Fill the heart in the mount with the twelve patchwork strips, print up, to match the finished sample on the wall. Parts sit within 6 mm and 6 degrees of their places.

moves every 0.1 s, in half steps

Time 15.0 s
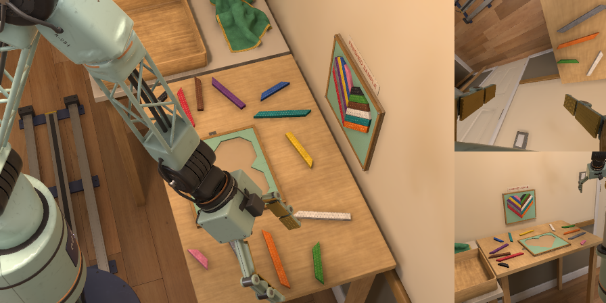C555 R525803387559577475525512596176e430629416

hold
R500496500
R500486500e500486500
R500470500e502470500
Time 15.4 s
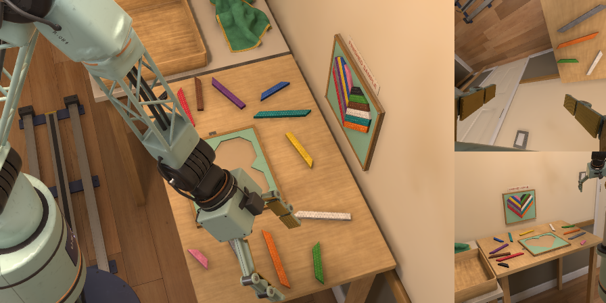C555 R525801387559577475525512596176e429628416

R500458500e500458500
R500450500e492454501
R500450500e492454501
R500454500e496456501
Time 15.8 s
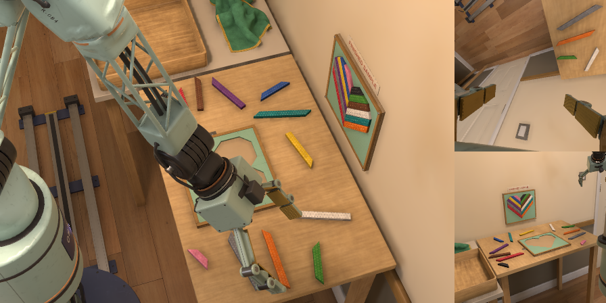C555 R525790387559577475525512596176e428618416

R500460500e500458500
R500462500e502460500
R500458500e500460500
R500460500e502460500
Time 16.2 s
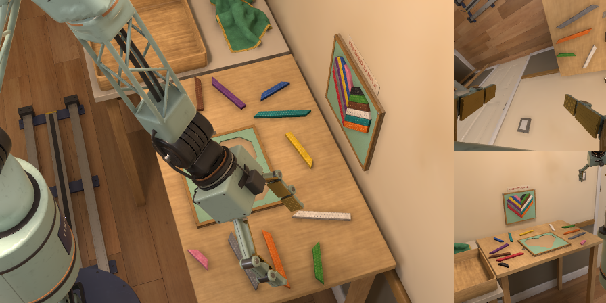C555 R526781387559577475525512596176e428609416

R500458500e500458500
R500460500e502460500
R500460500e502460498
R500468500e510464498
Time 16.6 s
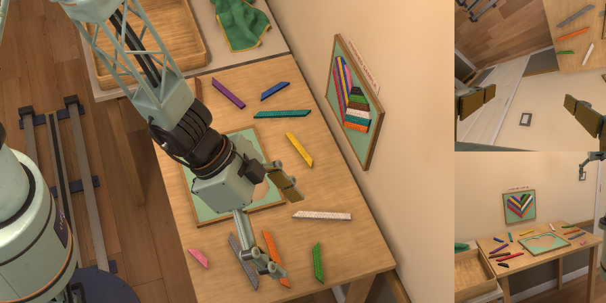C555 R525772387559577475525512596176e428600416

R500480498e514474498
hold
R500500500
hold
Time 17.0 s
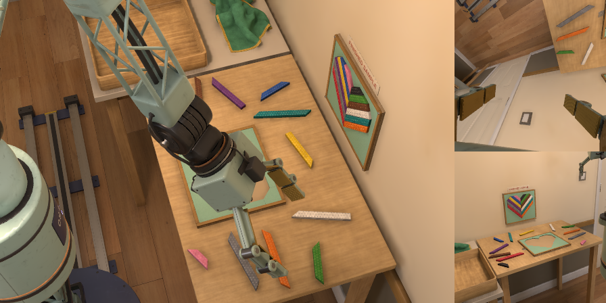C555 R525771387558577475525512596176e430597416

hold
hold
R503502507498496500460
R509506518494492501460
R518520543485480506460
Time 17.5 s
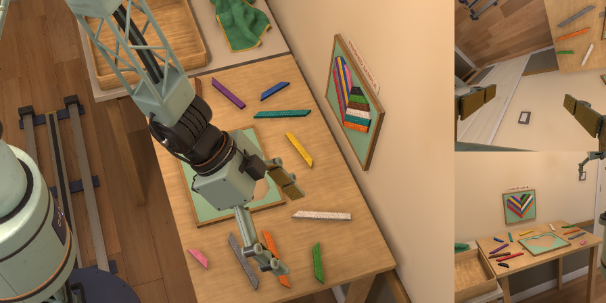C555 R526771389559577475522514596170e431598417

R526538569476468509460
R529560587468460511460
R527578599463452515460
R518588606461450516460
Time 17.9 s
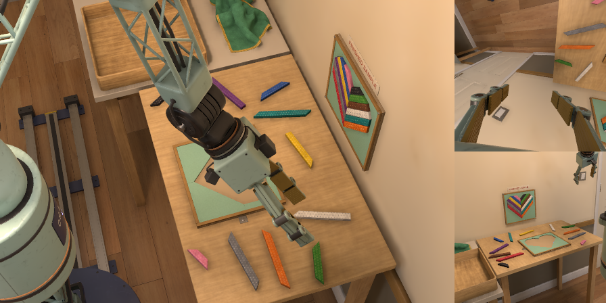C555 R532784406559577475491537592113e447606428

R508592604461450516460
R499594601461448518460
R491594598459448518460
R481592594457448518462
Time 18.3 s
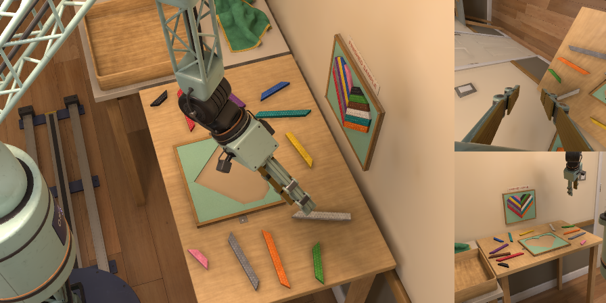C555 R533804428558577472453559566055e467623448

R474590593457448520500
R469588586455448519500
R463586581453450519500
R456584578451450519500
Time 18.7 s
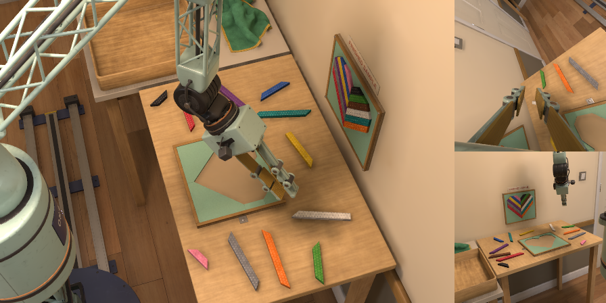C555 R526824447559575468427565519032e478642475

R450580573450448521500
R447576567448448520500
R444572560447448518500
R439568555445448518500
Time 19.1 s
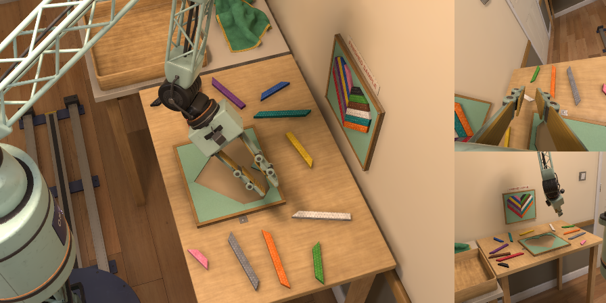C555 R515841462561570463421550464032e480665504

R438562549445450518500
R440552545445454516500
R447540540447456514500
R457526532456464511500
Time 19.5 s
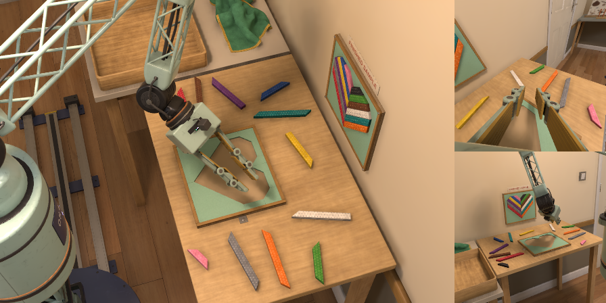C555 R503852473568562459439516423032e472687531

R468516523469474507500
R482508513481486503500
R491504507490494502500
hold
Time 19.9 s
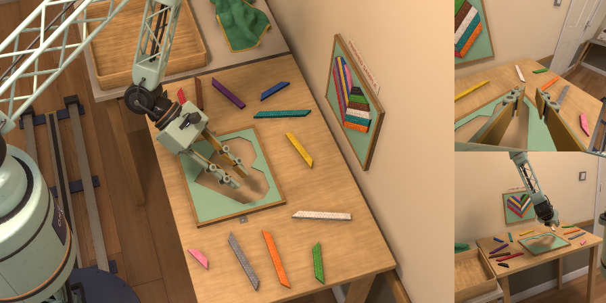C555 R498854476571557459450500414032e466695541

hold
hold
hold
hold
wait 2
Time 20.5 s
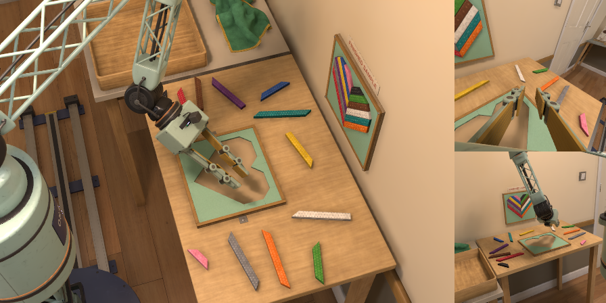C555 R498854476571557458449500414032e466695541

R503502494500502500500
R508504485500508500500
R522506463500518500500
R533510442502530500500
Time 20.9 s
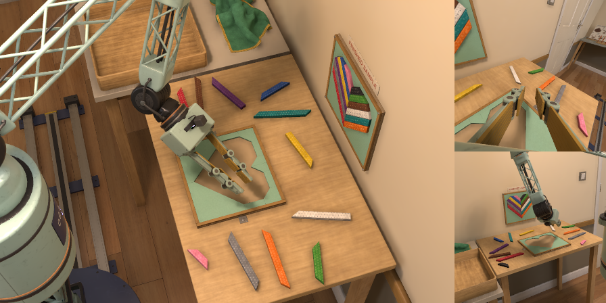C555 R501855471566557452441500419032e469695538

R544514424502540500500
R550520415500544502500
R552528411500546502500
R552536411502546500500
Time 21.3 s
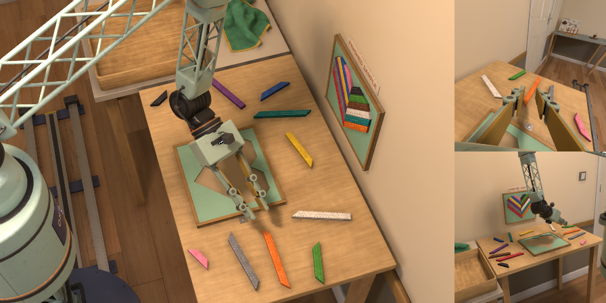C555 R512861452546557432418500443032e484694521

R550544415502544500500
R547548420502542500500
R538542435500534500500
R528530452500524500500
